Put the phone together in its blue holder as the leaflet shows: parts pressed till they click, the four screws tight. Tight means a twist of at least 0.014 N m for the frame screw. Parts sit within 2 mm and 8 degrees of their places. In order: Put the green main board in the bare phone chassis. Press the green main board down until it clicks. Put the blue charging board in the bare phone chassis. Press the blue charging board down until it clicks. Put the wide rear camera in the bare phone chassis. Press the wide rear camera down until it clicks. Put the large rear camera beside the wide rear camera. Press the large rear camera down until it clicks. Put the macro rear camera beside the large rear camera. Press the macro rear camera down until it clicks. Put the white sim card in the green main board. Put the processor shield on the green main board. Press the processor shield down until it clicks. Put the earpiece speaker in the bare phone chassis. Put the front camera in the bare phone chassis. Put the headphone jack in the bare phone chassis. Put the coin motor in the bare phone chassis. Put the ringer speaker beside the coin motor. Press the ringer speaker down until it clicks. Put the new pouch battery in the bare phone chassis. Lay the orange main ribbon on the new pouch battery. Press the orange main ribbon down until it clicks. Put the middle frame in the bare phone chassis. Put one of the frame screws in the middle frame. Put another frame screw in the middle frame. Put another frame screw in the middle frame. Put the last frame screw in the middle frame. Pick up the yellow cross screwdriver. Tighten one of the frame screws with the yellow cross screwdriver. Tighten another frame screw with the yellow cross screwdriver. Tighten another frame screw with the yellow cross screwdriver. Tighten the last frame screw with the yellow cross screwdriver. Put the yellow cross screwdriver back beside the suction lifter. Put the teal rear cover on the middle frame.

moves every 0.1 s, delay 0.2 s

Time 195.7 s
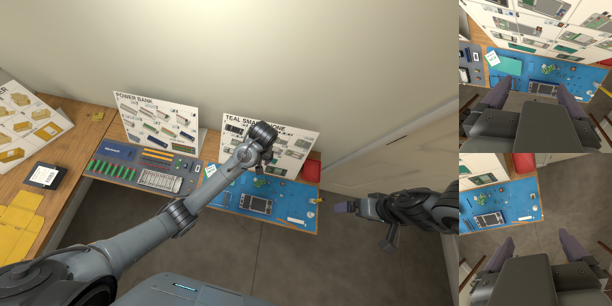C569 R598648254500600500597500477094e627532203 L523668307500600500597500477094e458642250 E514569

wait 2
Le496499506
Le494498510
Le494498510
hold
Le498498505
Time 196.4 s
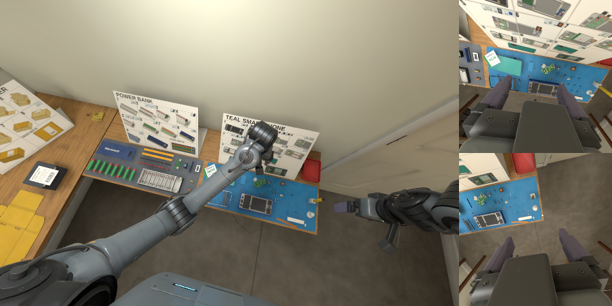C569 R598648254500600500597500477094e627532203 L523668307500600500597500477094e456641253 E514569

hold
hold
hold
B500501501
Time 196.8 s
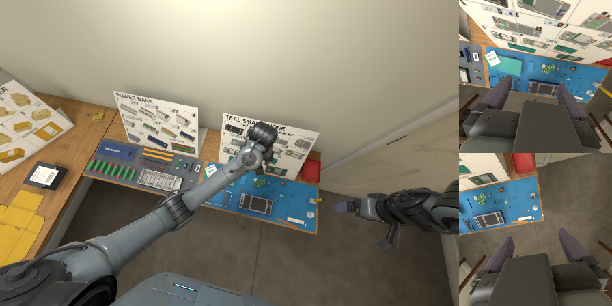C569 R598648254500600500597500477094e627532203 L523668307500600500597500477094e456641254 E514569

B498505508
B495512522
B491520538
B487528551
B484534561
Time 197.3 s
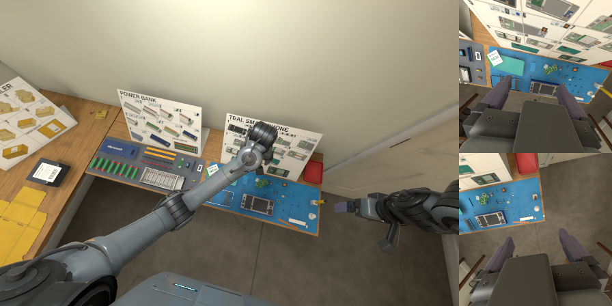C568 R600646263500600500598500480094e629531216 L523667313500600500598500481094e456639257 E514569

B482536567
B481537569
B482536567
B484533561
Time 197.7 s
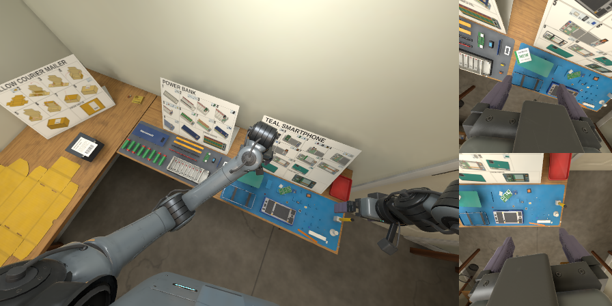C569 R589650260500600500599500485094e623534212 L510670306500600500599500485094e448643248 E514569

B487527551
B490521539
B494513524
hold
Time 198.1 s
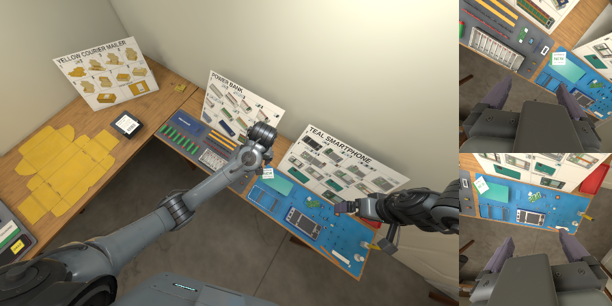C569 R593644262500600500598500480094e624528214 L516665312500600500598500480094e450637257 E514569

hold
hold
hold
hold
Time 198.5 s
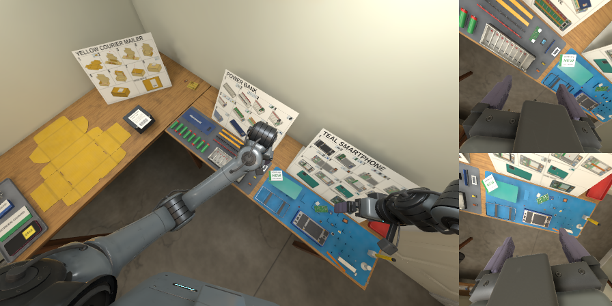C569 R602647255500600500597500476094e630531204 L527668308500600500597500476094e460640256 E514569

hold
hold
E491500
E469499
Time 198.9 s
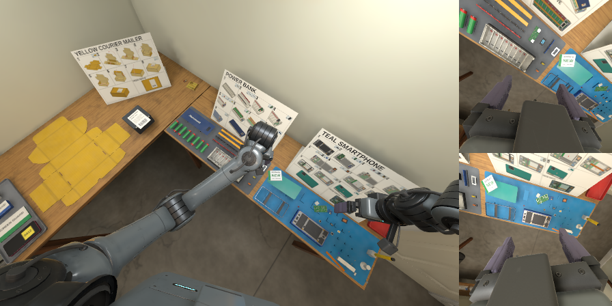C569 R598646249500600500597500477094e627531199 L523667302500600500597500477094e456640250 E514569

E438497
E405496
E378495
E361494
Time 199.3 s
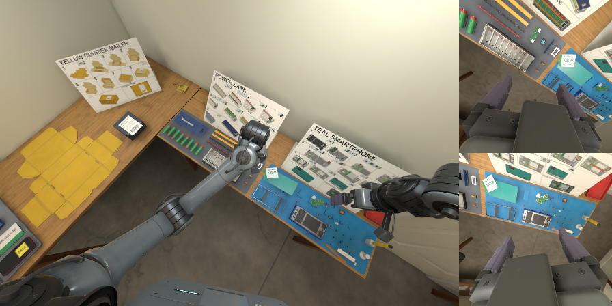C569 R596646257500600500599500484094e629531208 L517667304500600500599500484094e455640247 E504568

E356494
E364494
E383495
E413496
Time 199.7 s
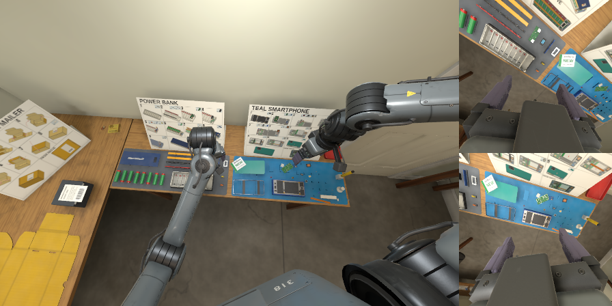C567 R572649307500600500594500535094e625533281 L480669309500600500594500535094e454642229 E466567

E448498
hold
hold
hold
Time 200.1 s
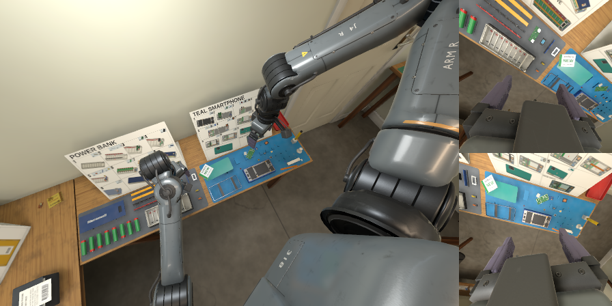C566 R531648334500600500565500576094e589532336 L449668291500600500565500576094e465641208 E449566

hold
hold
hold
R500507502500495500460
R500515504500489499460
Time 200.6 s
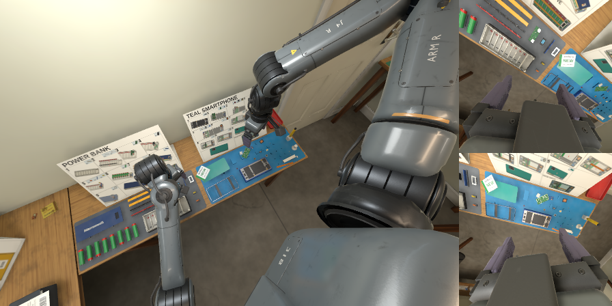C566 R525646332500600500561500579094e583530338 L446667285500600500561500579094e466639203 E448566

R501526507499480499460
R500535510499473499500
R500541511499470498500
R500541511500469498460
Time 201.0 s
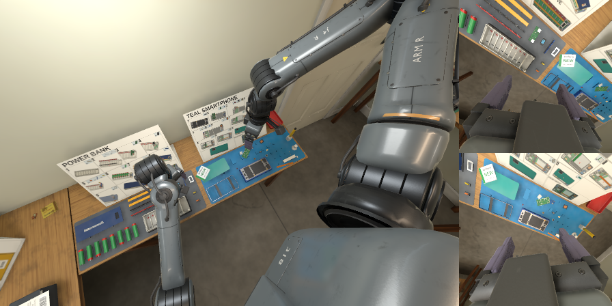C566 R525659335502600499531500595079e576534341 L446667285500600500561500579094e466639203 E448566

R501541512500469498465
R501541512500469498500
R500541511501469499500
R500540510501470499500e460518502
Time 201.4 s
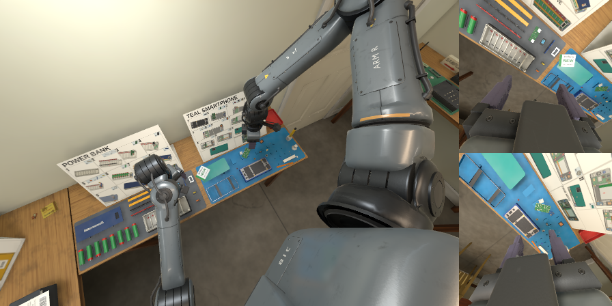C566 R525678341506600501484500599047e561543345 L446667285500600500561500579094e466639203 E448566

R501530507500477499500e437501491
R500513505500488500500e441490485
Re471491490
hold
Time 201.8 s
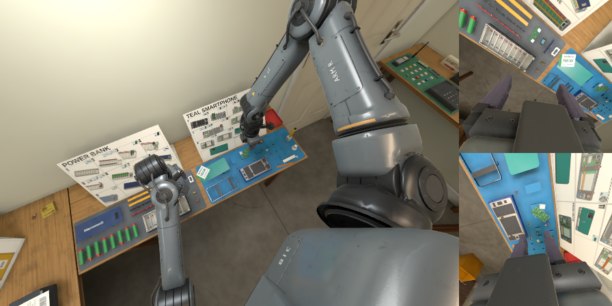C567 R525688343507600503457501590036e538545342 L445667285500600500561500579094e466639203 E448566

hold
hold
hold
hold
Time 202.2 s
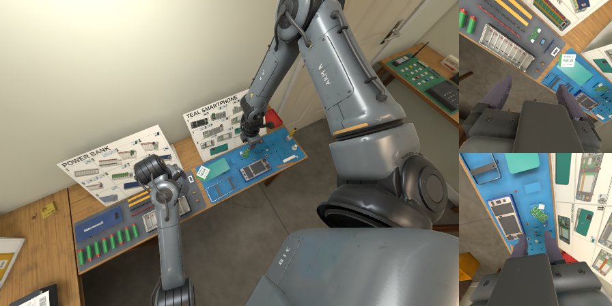C566 R526688343507600503457500590036e537544342 L446667285500600500561500579094e466639203 E448566

hold
R500499501501500500500
R500498504501501501500
R501496508502502502500
R502494512503504504500e519496504
R502492515504506505500e525495505
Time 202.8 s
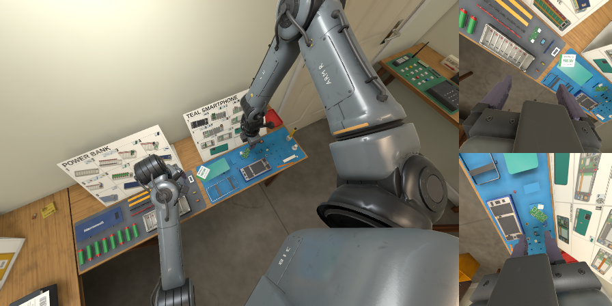C567 R526687345505600505459498591036e539544342 L446667285500600500561500579094e466639203 E448566

R504491517505507505500e529495505
R504489519505508506500e533495504
R505489520506509507500e539496504
R505488520507510508500e540497502
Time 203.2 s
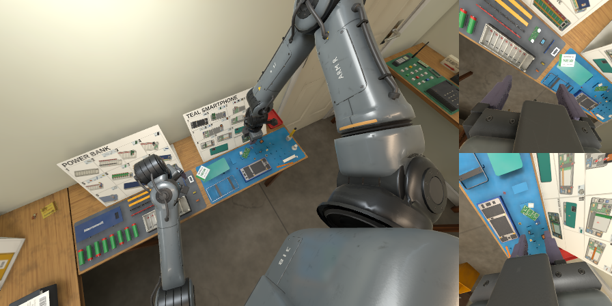C566 R527684352499599510467490594036e551541344 L446667285500600500561500579094e466639203 E448566

R505488519507510509500e544500500
R505489518506511510500e548505499
R505490516506512510500e550509497
R504492514506512510500e548515495
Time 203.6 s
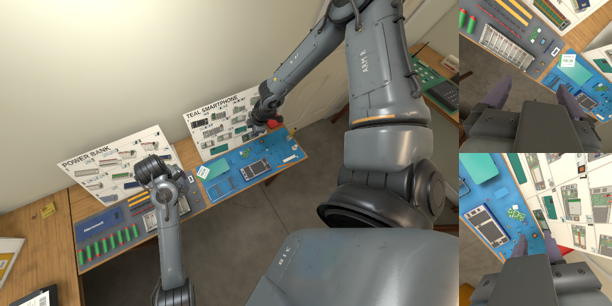C566 R529678360488597521484477596036e571542344 L446667285500600500561500579094e466639203 E448566

R503494510505512510500e549520492
R503495508505511509500e547524490
R505499508505508506500e545530488
R508503508505504501500e539533487
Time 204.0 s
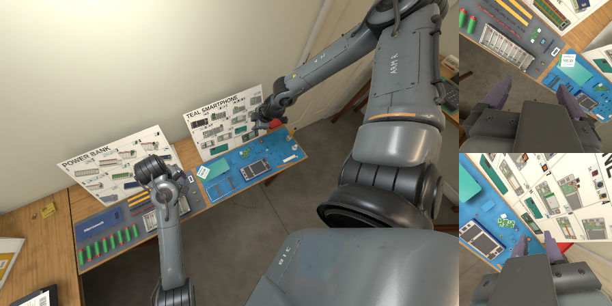C566 R531675366478592533508468594036e592550341 L446667285500600500561500579094e466639203 E448566

R513509506504499496500e534538485
R516514502502494492500e527541485
R518519498500489488500e521542485
R517523493498484485500e514544487
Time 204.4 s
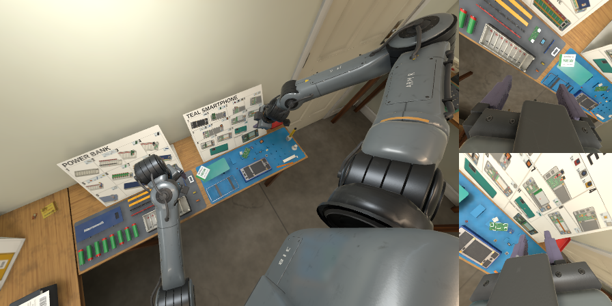C566 R535677369480591538508463593036e607566335 L446667285500600500561500579094e466639203 E448566

R513525488495480484500e507546488
R509525483493477484500e501545489
R504523479492476486500e496541491
R499520478491476488500e491537493
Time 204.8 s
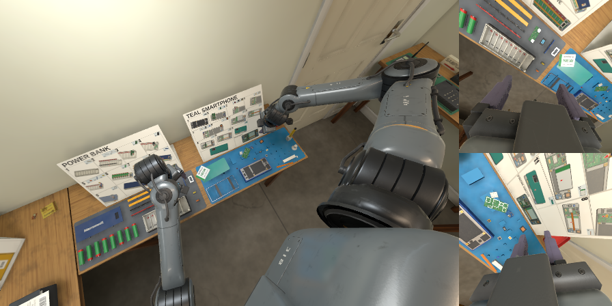C566 R542689364493596528470472591036e611585330 L446667285500600500561500579094e466639203 E448566

R496517478491477490500e488533494
R493513480492479492500e487529495
R492510482493481494500e487525496
R492507484493484496500e488519497
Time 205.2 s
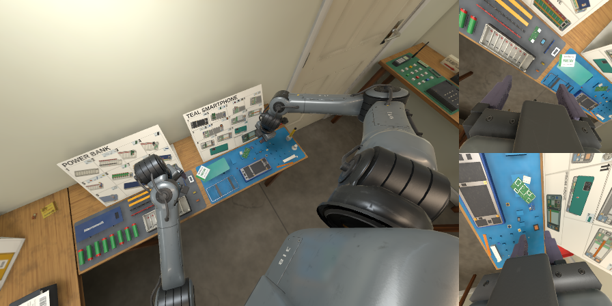C567 R541696354501599514437490577036e606600327 L446667285500600500561500579094e466639203 E448566

R493505487494487497500e490514498
R495504492496491498500e492510499
R497502495498495499500e495506499
hold
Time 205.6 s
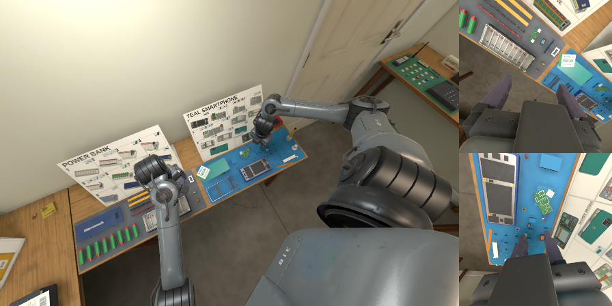C567 R538699349504600506423499564036e602607326 L446667285500600500561500579094e466639203 E448566

hold
R500500501500500500500
hold
R500501500
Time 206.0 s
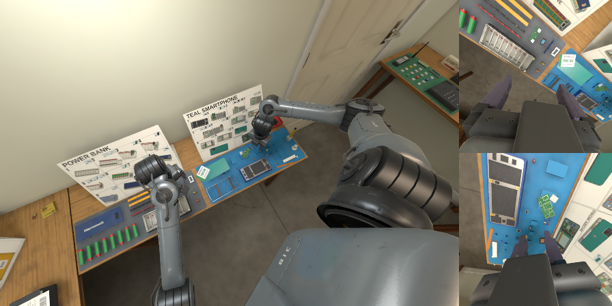C566 R537699348504600505421500562036e601607326 L446667285500600500561500579094e466639203 E448566

R497505500501498500500
R494510501501496499500e492504502
R488519503501493499500e485508503
R483527506502490499500e481516500
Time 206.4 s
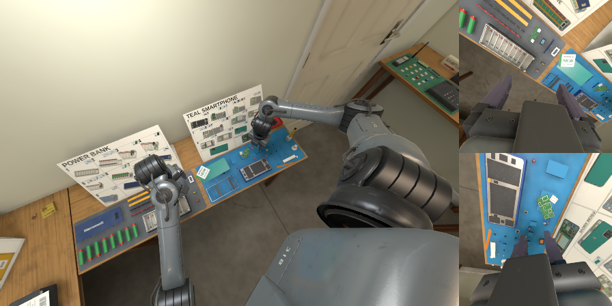C566 R536702348505600506419500559036e600608326 L446667285500600500561500579094e466639203 E448566

R481532505502489499500
R481531504503489499500
R486524504502492499500
R492516502501495499500
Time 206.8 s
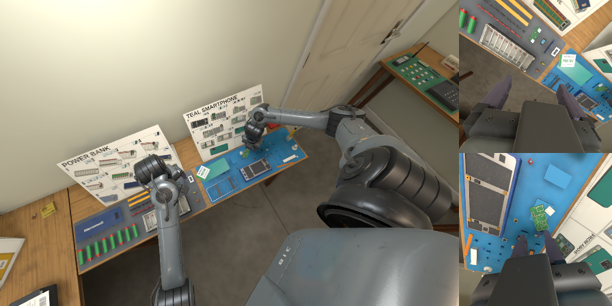C567 R527716350505599510410500544036e591616325 L446666285500600500561500579094e466639203 E448566

R497508501
R500503500
hold
hold
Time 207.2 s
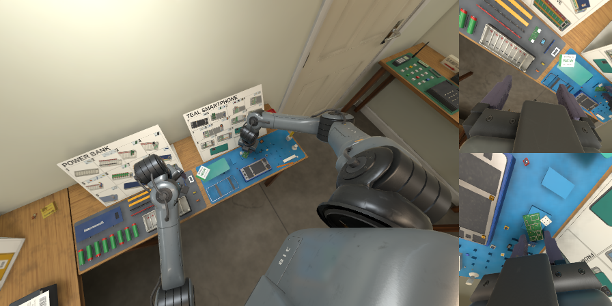C566 R526719351506599511409501542036e588619324 L446667285500600500561500579094e466639203 E448566

hold
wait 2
R500506500
R499510500
R499508499
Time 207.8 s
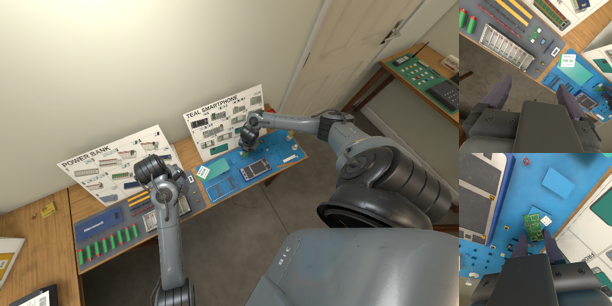C566 R526720351506599511409500542036e588619324 L446666285500600500561500579094e466639203 E448566

R500503500501500501500
hold
hold
hold
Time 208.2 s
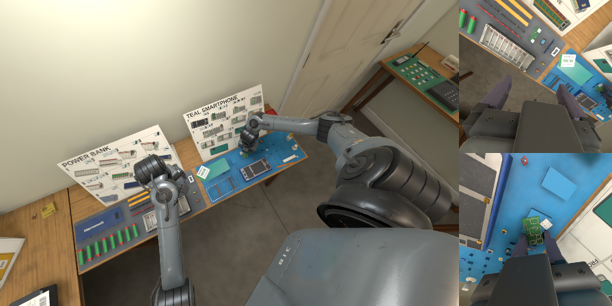C566 R526722351505599512409499542036e588620324 L446667285500600500561500579094e466639203 E448566

R500500500500500499491
hold
hold
hold
hold
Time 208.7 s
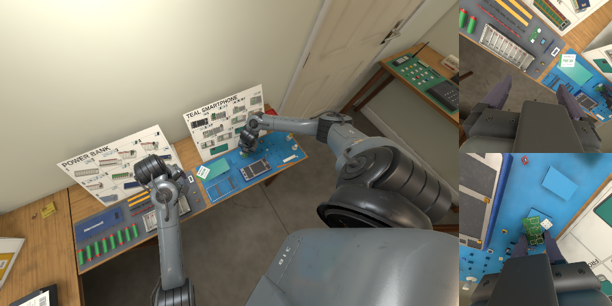C566 R526722351505599512409500542031e587620324 L446666285500600500561500579094e466639203 E448566

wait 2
R500499499
R501499498
R503499498
R503500497
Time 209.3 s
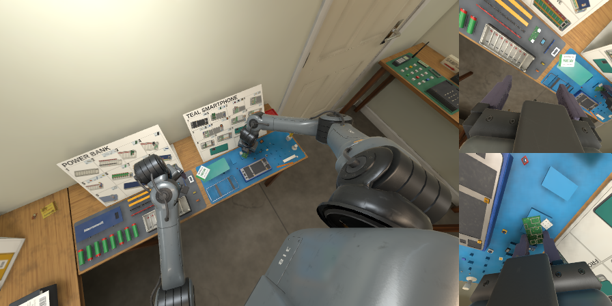C566 R526721350505599512409500542031e587620324 L446666285500600500561500579094e466639203 E448566

R501500495
R500500494
R501498495
R501492496500498500500
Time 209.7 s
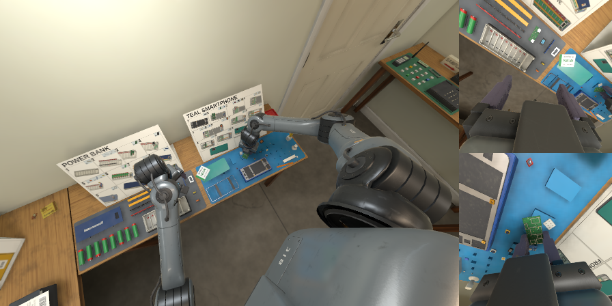C566 R527721349505599512409500542031e589619323 L446666285500600500561500579094e466639203 E448566

R499486494500495500500
R498485484499485500500
R498487472499474500500
R497492464500468500500
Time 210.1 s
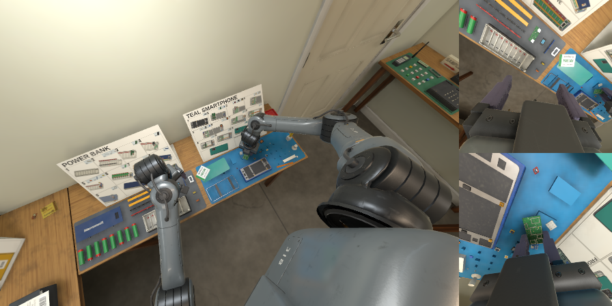C566 R526717346504599512407500536031e591617324 L446666285500600500561500579094e466639203 E448566

R496495462500465500500
R496497463500465500500
R496499465500467500500
R497503473500475500500
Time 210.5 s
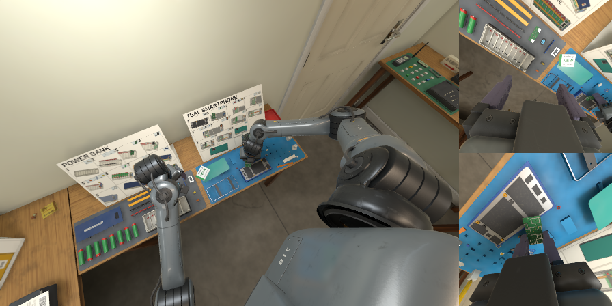C567 R525714330499599513401500486031e596613325 L446667285500600500561500579094e466639203 E448566

R498506483499485501500
R499504493499493501500
R500501499500498500500
hold
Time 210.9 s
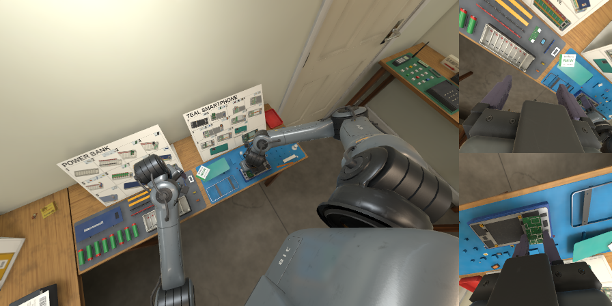C567 R524715320494599511411500455031e597613325 L446667285500600500561500579094e466639203 E448566

hold
R500500500
hold
hold
R500505500500499500500
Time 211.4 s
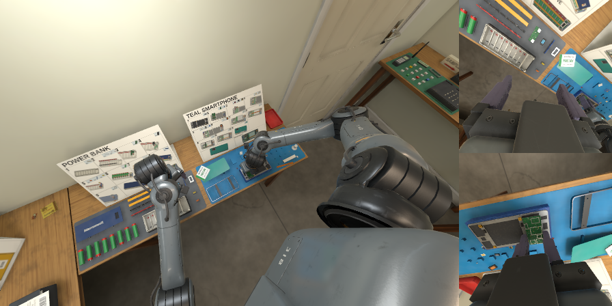C567 R524715320494599511411500455031e597613325 L446666285500600500561500579094e466639203 E448566

R501508500500498500500
R501506500500498500500
R501502500500499500510
R500500500500500500506
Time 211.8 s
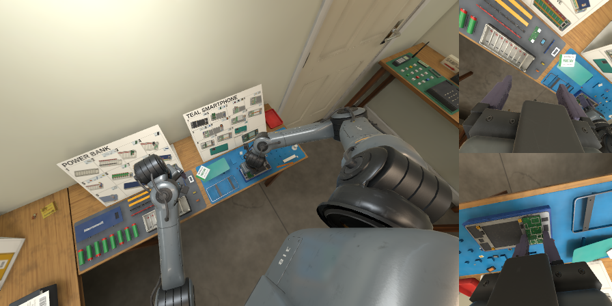C566 R524717320494599511412500453031e596614324 L446667285500600500561500579094e466639203 E448566

R500500500
hold
hold
hold
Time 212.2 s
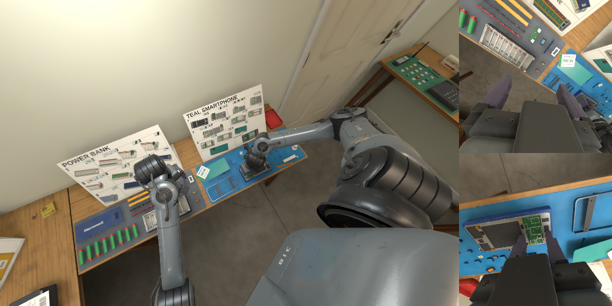C566 R524717320494599511412500453037e596614324 L446667285500600500561500579094e466639203 E448566

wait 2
R504498500498500499500
R508496499496500498500
R514497499494500497500
R518500498492500496500
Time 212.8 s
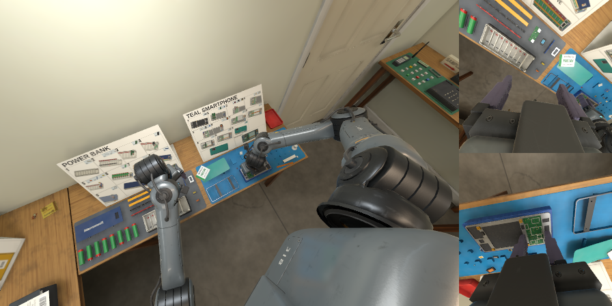C567 R526717320496600508412500453037e597613325 L446666285500600500561500579094e466639203 E448566

R513504499494500497500
R505508500
R500510499
R500510498
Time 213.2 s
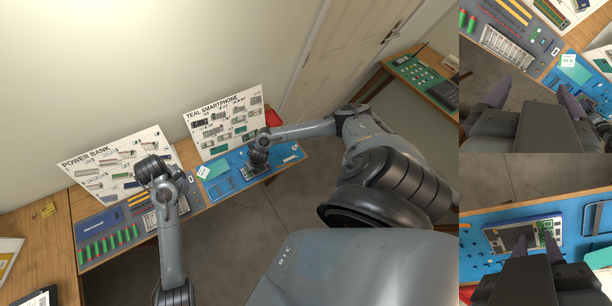C566 R531718320499600500412500453037e597612325 L446666285500600500561500579094e466639203 E448566

R501510498
hold
hold
hold
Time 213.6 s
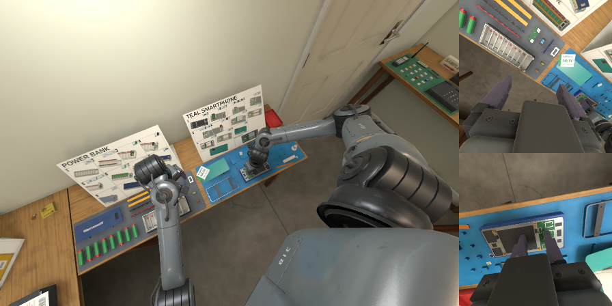C566 R532720323498600499412498453037e598613328 L446669289500600500561500579094e466641206 E448566

R501503498501500498500
R501496500
R501491508
R501488521501498499496
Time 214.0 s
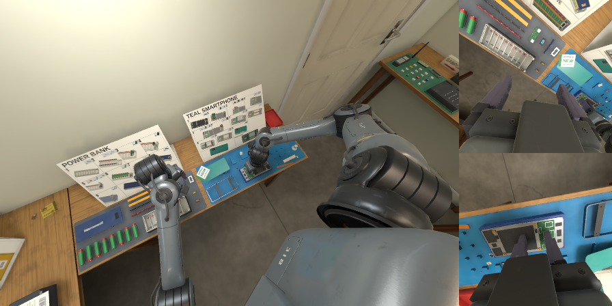C566 R532719323499600500412499453037e598613328 L446668288500600500561500579094e466641206 E448566

R501491534500496500500
R502497543500496500500
R503501547500496500500
R502504546500495500500
